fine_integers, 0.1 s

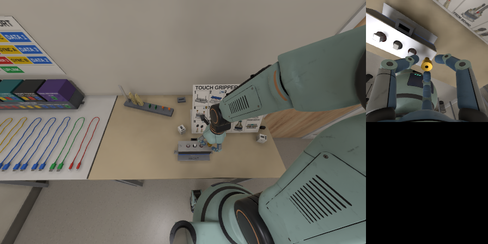R 273 76 130, -1 0 -100, 1 -100 0, 39, tips 0 -28 146, 24 13 146, -24 14 146. Base. Head 0 58. Camera 38 210 705, 53 0 -85, 0 -100 0
27270,7564,12957,31410,170,-82,3883,0,-2758,14628,2382,1350,14630,-2366,1360,14592,0,0,0,-15,10118

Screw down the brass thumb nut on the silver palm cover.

27247,7584,12969,30434,7701,-79,3887,0,-2753,14609,2478,1387,14612,-2468,1430,14604,-1,3,1,-11,10115
